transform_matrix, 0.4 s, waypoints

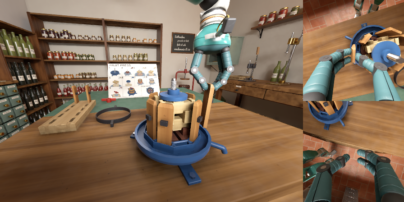R 440 -217 203, 21 34 -92, 82 -58 -3, 17, tips 0 -18 146, 12 17 147, -12 17 147. L 536 18 194, -20 -8 -98, -31 95 -1, 5, tips 0 10 145, 12 -12 146, -12 -11 146. Base. Head 24 17. Camera 193 38 243, 87 39 -30, 41 -91 0
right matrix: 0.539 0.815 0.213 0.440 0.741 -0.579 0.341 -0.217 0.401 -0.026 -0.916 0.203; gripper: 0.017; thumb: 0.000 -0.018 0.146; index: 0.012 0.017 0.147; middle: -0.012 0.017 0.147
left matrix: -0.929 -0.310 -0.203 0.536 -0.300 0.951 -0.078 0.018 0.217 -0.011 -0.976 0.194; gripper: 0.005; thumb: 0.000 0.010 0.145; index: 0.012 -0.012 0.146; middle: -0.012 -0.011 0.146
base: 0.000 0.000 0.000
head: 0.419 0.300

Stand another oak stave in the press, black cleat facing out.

right matrix: 0.539 0.815 0.213 0.440 0.741 -0.578 0.341 -0.217 0.401 -0.026 -0.916 0.203; thumb: 0.000 -0.017 0.146; middle: -0.012 0.016 0.147
left matrix: -0.927 -0.324 -0.187 0.532 -0.312 0.946 -0.090 0.040 0.206 -0.025 -0.978 0.189; gripper: 0.000; thumb: 0.000 -0.004 0.138; index: 0.012 -0.001 0.141; middle: -0.012 0.000 0.142
head: 0.417 0.300
